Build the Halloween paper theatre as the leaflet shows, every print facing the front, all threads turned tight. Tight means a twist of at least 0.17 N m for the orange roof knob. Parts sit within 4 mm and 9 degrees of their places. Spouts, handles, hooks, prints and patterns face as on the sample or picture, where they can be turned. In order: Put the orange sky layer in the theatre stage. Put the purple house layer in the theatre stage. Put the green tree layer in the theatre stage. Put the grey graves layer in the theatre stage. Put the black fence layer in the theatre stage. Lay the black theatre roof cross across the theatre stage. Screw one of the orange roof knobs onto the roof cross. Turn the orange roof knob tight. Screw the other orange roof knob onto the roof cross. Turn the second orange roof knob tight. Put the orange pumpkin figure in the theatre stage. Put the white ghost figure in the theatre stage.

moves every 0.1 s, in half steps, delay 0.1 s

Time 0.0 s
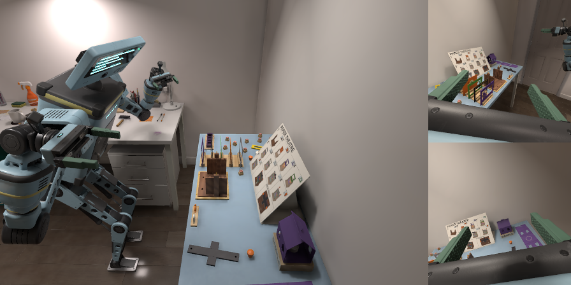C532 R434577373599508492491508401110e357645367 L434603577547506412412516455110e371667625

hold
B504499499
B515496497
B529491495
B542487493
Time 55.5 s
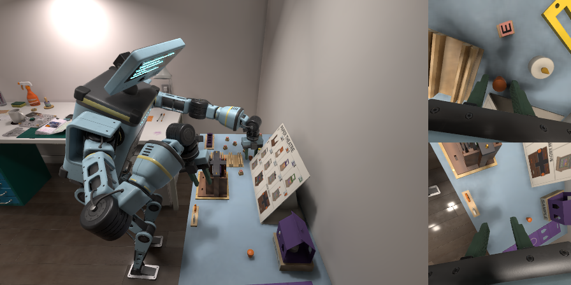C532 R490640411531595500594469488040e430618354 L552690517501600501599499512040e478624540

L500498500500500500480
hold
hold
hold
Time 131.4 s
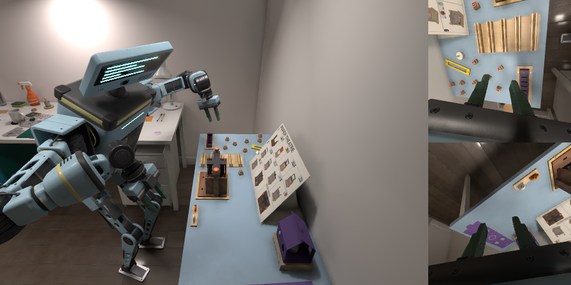C532 R455640386541591500536483592046e370608345 L501640537530595491411531532038e459606612

hold
hold
hold
hold
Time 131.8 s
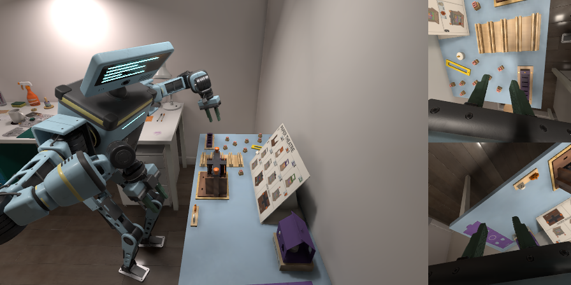C532 R456640386541591500536484592046e371608345 L502641537530595491410531532038e458606613

hold
R508512514500498500500
R516524531497496500500
R527542550494488499500
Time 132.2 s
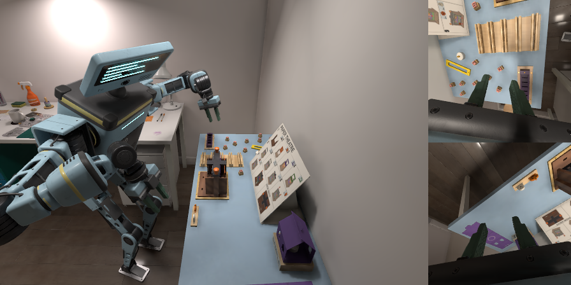C532 R457642388541591500535484592046e372609345 L502641537530595491411531532038e458606613

R538556567493480500500
R542564576490478500500
R542566576488478501500
R543566578488476501500e588528527
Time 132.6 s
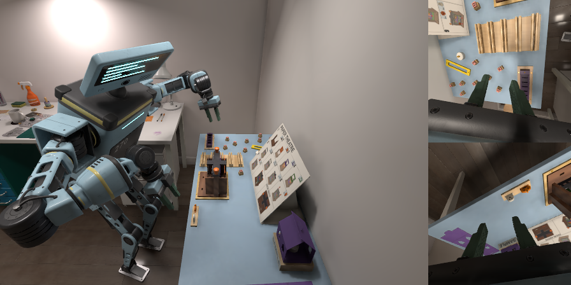C532 R465654403541591500522490597046e387613347 L502641537530595491410531532038e458606613

R543564578489476498500e586526535
R542564576490478497500
R537562570492480499500
R528552547496486501500
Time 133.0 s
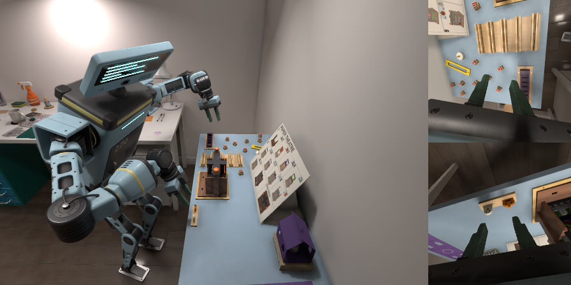C532 R474668420541591500505498600046e406620355 L502641537530595491410531532038e458606613

R516540521
R506522505
R501506502
hold
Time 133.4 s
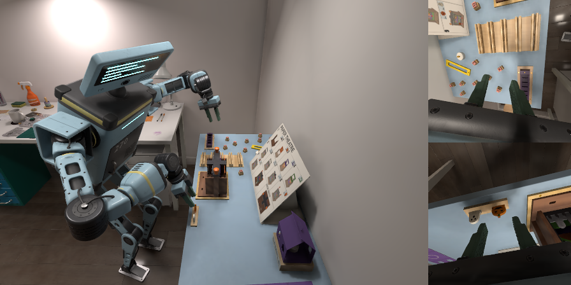C532 R478675425541591501501499600046e413625359 L502641537530595491411531532038e458606613

hold
R502514499
R503528500499500498500
R504532502
R506528501
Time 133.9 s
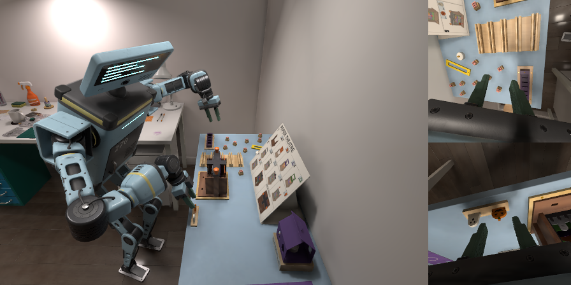C532 R478678425541591500501499600046e413626360 L502641537530595491411531532038e458606613

R504524499
R504522499
R504520499
R503516500
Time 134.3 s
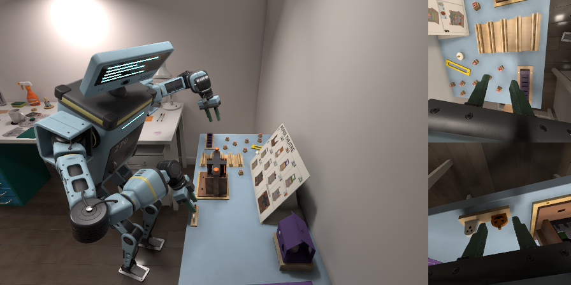C532 R479684425541591500501499600046e413629361 L502641537530595491411531532038e458606613

hold
R500502500
R500500500500500500482
hold
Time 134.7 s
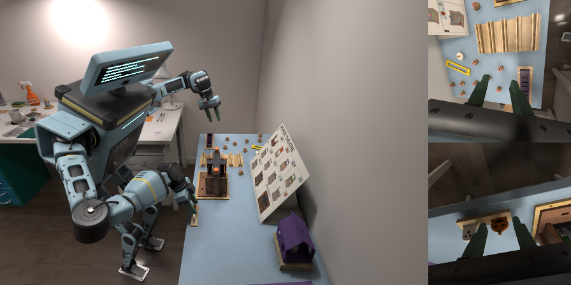C532 R479686425541591500501499600046e413630361 L502641537530595491411531532038e458606613

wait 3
R500500500500500500497
hold
hold
R500480500
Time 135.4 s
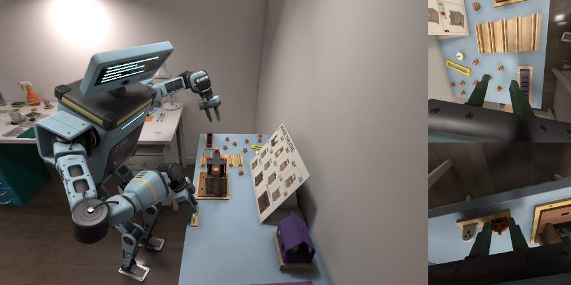C532 R479686425541591500501499600030e413630361 L502641537530595491411531532038e458606613

R499462506
R494454529
R491456554
R494462582
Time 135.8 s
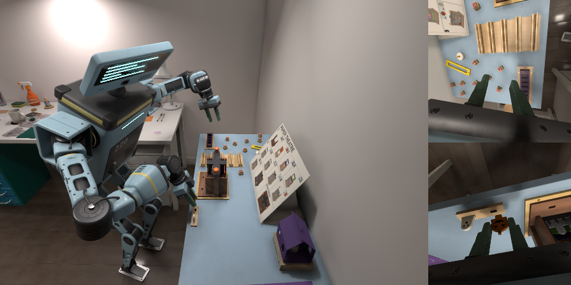C532 R478678429541591500501499600030e415628362 L502641537530595491411531532038e458606613

R500474600e577494565
R509484608501502502500
R516494608
R523502608
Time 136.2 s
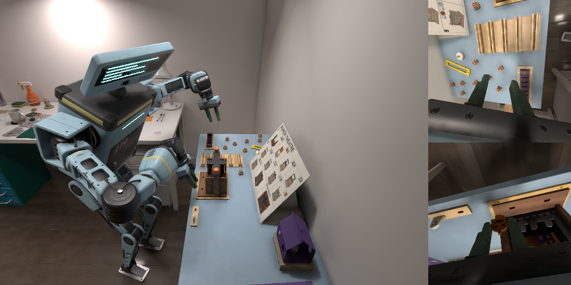C532 R479673451541591500502499600030e430627375 L502641537530595491410531532038e459606613

R524508605
R525516596
R523522578500500500500
R512530546
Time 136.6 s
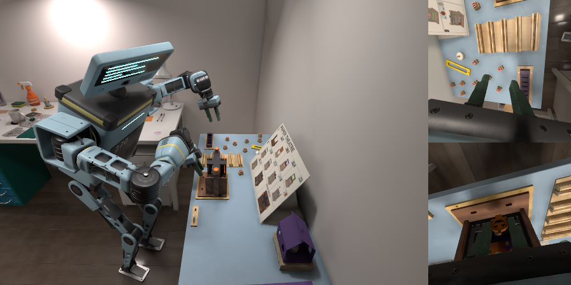C532 R484676473540592500502499600030e443629395 L502641538530595491410531532038e459606613

R503532518
R501522502
hold
hold
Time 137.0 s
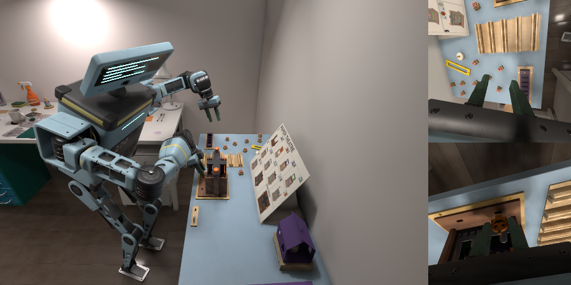C532 R485681477540592500502499600030e444632402 L502641537530595491411531532038e459606613

hold
R500506500
R500510500
hold
hold
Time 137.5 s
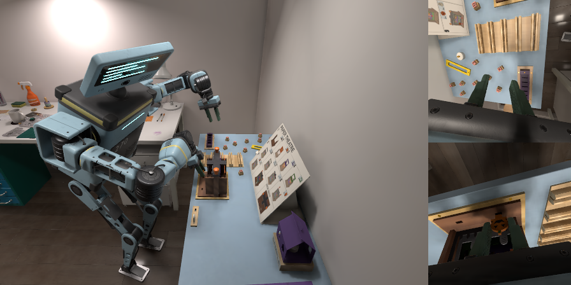C532 R485682477540592500502499600030e444632402 L502641537530595491411531532038e458606613

hold
R500506500
R500512500
R500514500
R500512500
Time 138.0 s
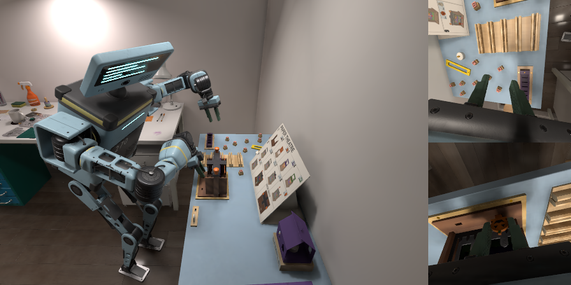C532 R485684477540592500502499600030e444633402 L502641537530595491411531532038e458606613

R498508501
R500504500500500500515
hold
hold
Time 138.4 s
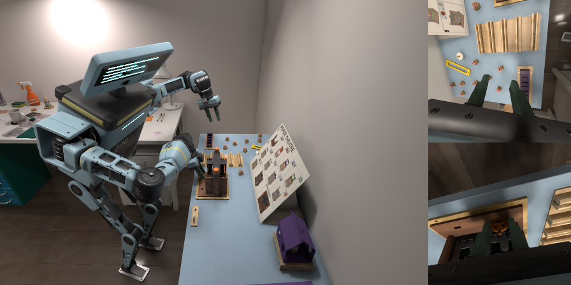C532 R485685477540592500502499600036e444634402 L502641537530595491411531532038e458606613

hold
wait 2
R496482498
R491464492
R487454470
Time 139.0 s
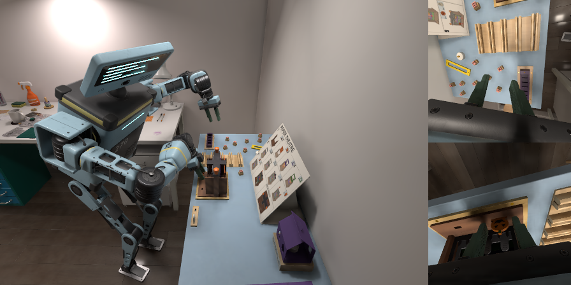C532 R485684477540592500502499600045e444633401 L502641537530595491411531532038e458606613

R484454442
R486470418
R488486401
R489496396
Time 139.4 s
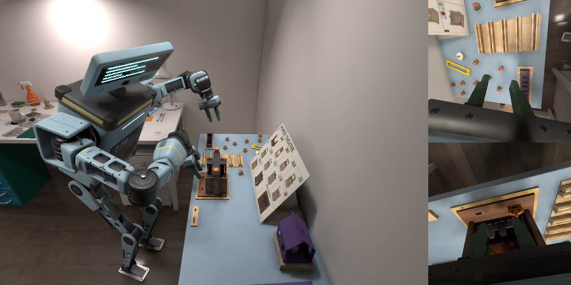C532 R482675465541591500502499600045e440628390 L502641537530595491411531532038e458606613

R491496394499500498500
R489496393
R488498394
R488498394498500501500
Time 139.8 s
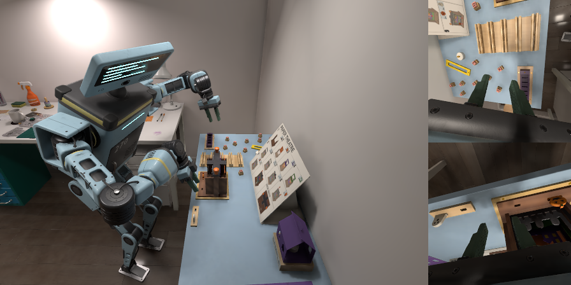C532 R480674442541591500502499600045e427625371 L502641537530595491411531532038e458606613

R490498397
R491498402
R492502413
R497512442
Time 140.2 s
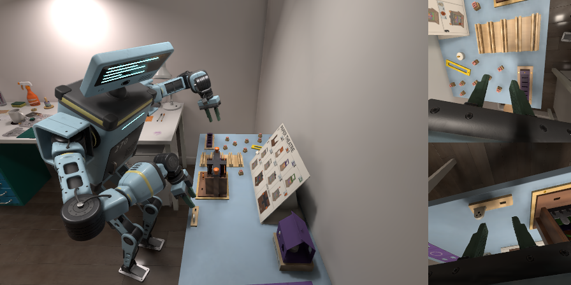C532 R478674419541591499501500600045e410623357 L502641537530595491411531532038e458606613

R502520473
R503516490
hold
hold
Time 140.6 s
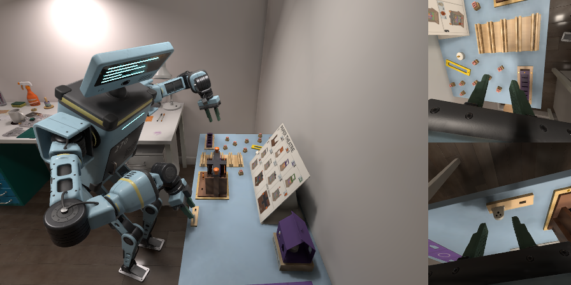C532 R478677411541591499501500600045e403623354 L502641537530595491410531532038e458606613

hold
R503514500
R506530501
R506534501
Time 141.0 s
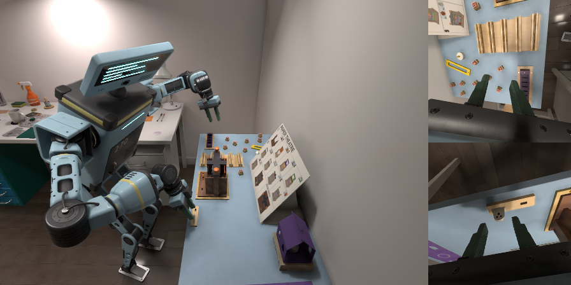C532 R478679411541591499502500600045e403623354 L502641537530595491411531532038e458606613

R504530499
R503526500502498499500
R504524499
R504518499500500500500
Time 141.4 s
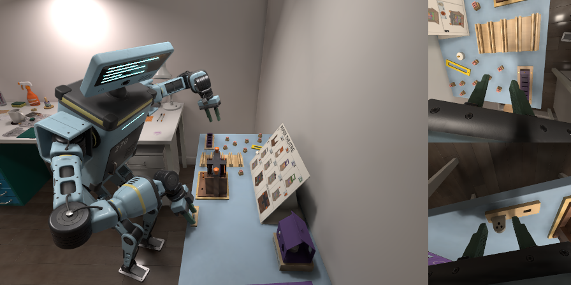C532 R479685411541591500501499600045e404627355 L502641537530595491411531532038e458606613

R503516500
hold
R502502499
hold
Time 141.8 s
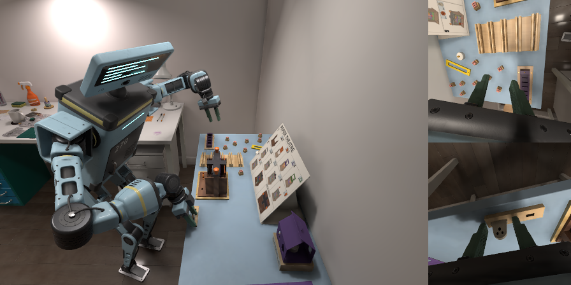C532 R480688411541591500501499600045e404628355 L502641537530595491411531532038e458606613

R500500500500500500481
hold
hold
hold
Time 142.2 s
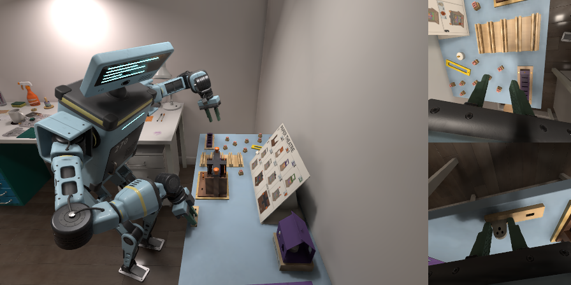C532 R480688411541591500501499600029e404628355 L502641537530595491411531532038e458606613

hold
R500500500500500500497
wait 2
R500484500
R499466506
R492458526
R487462552
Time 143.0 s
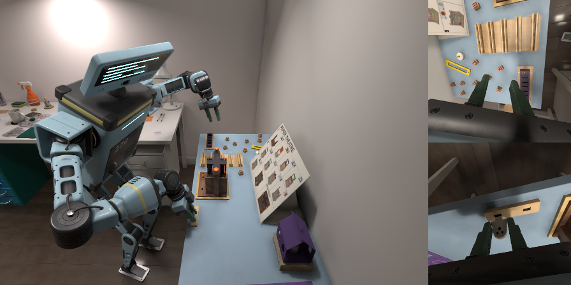C532 R479683412541591500501499600029e404627355 L502641537530595491411531532038e458606613

R488466577
R488472594
R497480600500502500500
R509488601
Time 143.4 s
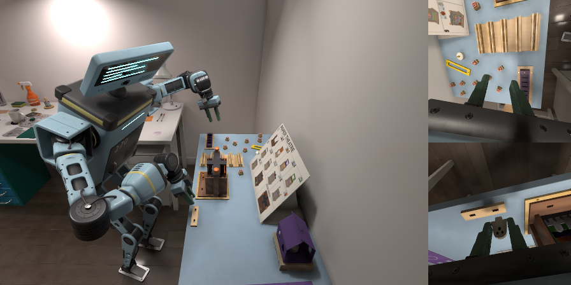C532 R476676429541591500501500600029e414626360 L502641537530595491410531532038e458606613

R523498600501500502500
R534506595
R537514575
R531522554
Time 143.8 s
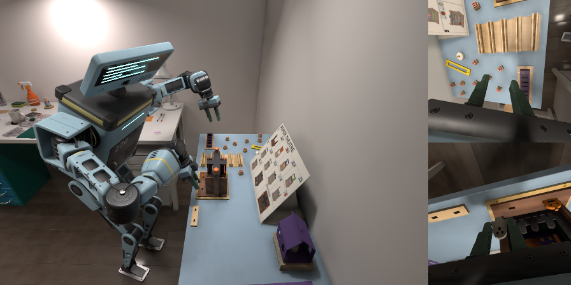C532 R482676450540591500502499600029e431629376 L502641537530595491410531532038e459606613

R519530528
R507532510
R501522502
hold
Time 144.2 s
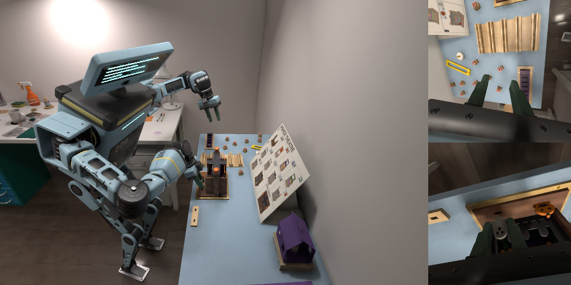C532 R485682456540591500502499600029e435632384 L502641537530595491411531532038e459606613

hold
hold
R502504499
R500510497
R499508498
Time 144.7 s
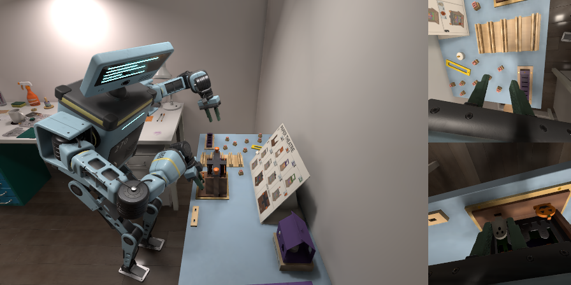C532 R486683456541591500502499600029e435633384 L502641537530595491411531532038e458606613

hold
hold
R500506500
R500510500
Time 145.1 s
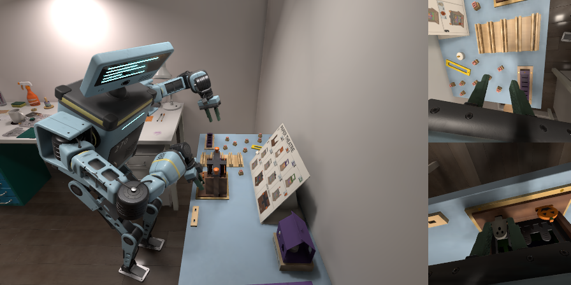C532 R485684456541591500502499600029e435634383 L502641537530595491411531532038e458606613

R500512500
R500512500
R500508500
R500504500500500500517
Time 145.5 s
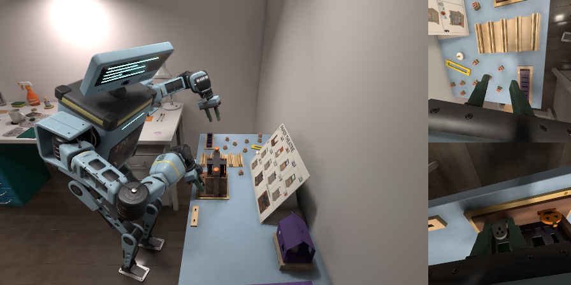C532 R485687456541591500502499600029e434635384 L502641537530595491411531532038e458606613

hold
hold
hold
hold
hold
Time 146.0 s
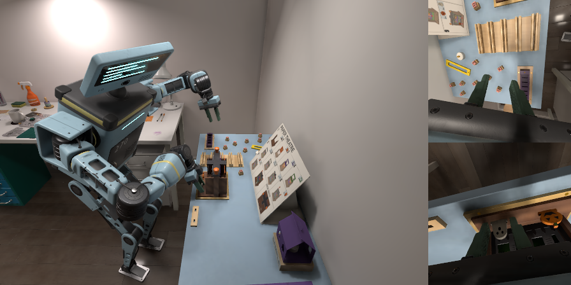C532 R485687456541591500502499600045e434635384 L502641537530595491411531532038e458606613

hold
hold
R496480498
R491458492
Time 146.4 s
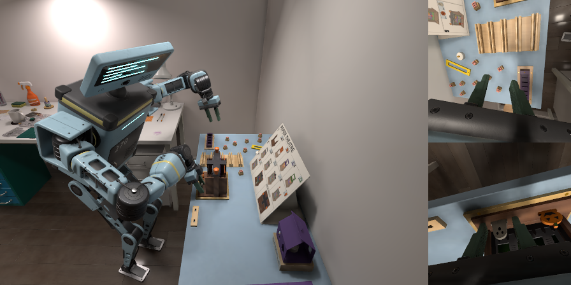C532 R485687456540591500502499600046e434635384 L502641537530595491411531532038e458606613

R484434469
R479422446
R479426426
R482440416
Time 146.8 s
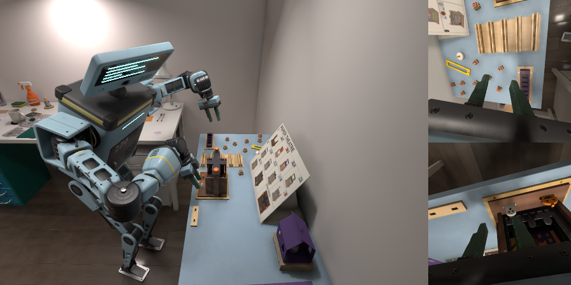C532 R481672447541591500501499600046e432628377 L502641537530595491411531532038e458606613

R487458430
R492472453
R496486478
hold
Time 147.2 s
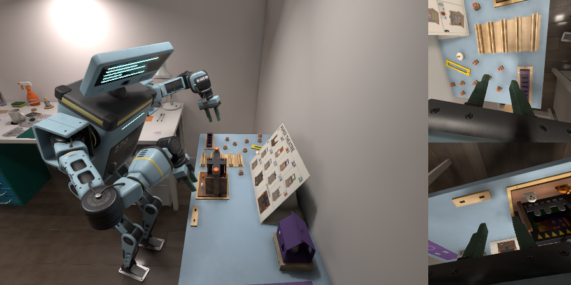C532 R479663434541591500501499600046e422621365 L502641537530595491411531532038e458606613

R500500500
hold
hold
hold
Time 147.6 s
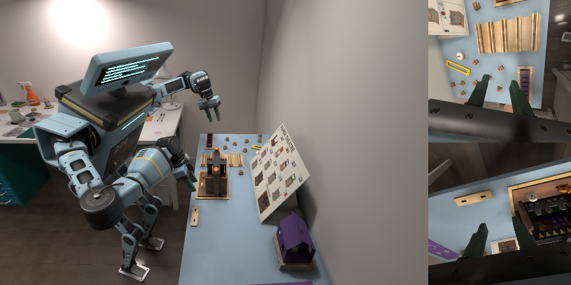C532 R479663434541591500501499600046e421621365 L502641537530595491411531532038e458606613

hold
hold
hold
hold
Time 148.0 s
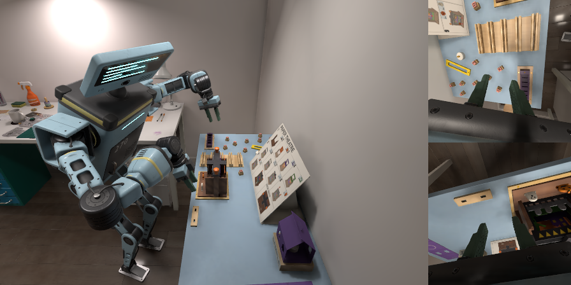C532 R479663434541591500501499600046e421621365 L502641537530595491411531532038e458606613

done
